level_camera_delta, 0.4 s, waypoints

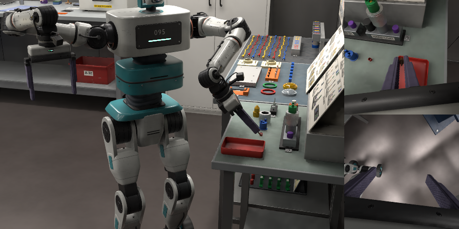R -401 525 1524, 0 100 0, -89 0 -45, 128. L 294 687 1589, 66 75 3, 4 0 -100, 12. Base. Camera 771, 0 37 93, 100 1 0

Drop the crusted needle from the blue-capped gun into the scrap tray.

R500500500500500500500 L476511471499512490488 B500500500
